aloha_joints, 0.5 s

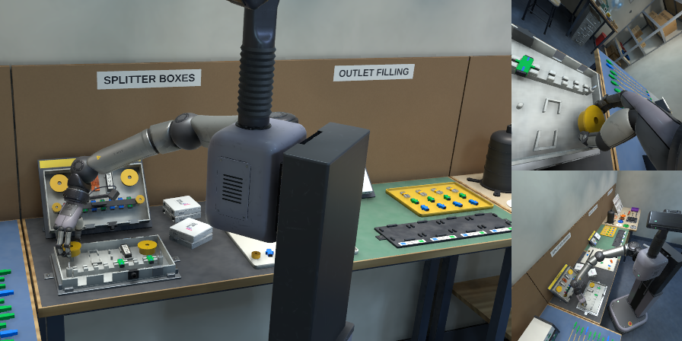R joints 80 21 66 49 144 59 86, 553 -46 44, 0 0 -100, -18 98 0, 36, tips 12 15 104, 20 64 105, 6 64 105, -8 36 47. Torso joints 832. Base. Camera -486 1126 857, 40 -85 -36, -89 -44 6
[1.399, 0.367, 1.153, 0.854, 2.510, 1.031, 1.498, 0.44, 0.012, 0.015, 0.104, 0.020, 0.064, 0.105, 0.006, 0.064, 0.105, -0.008, 0.036, 0.047, 0.832, 0.000, 0.000, 0.000]

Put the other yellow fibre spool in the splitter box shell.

[1.371, 0.415, 1.187, 0.900, 2.524, 0.977, 1.433, 0.26, 0.013, 0.027, 0.102, 0.019, 0.056, 0.104, 0.005, 0.057, 0.104, -0.008, 0.036, 0.047, 0.832, 0.000, 0.000, 0.000]
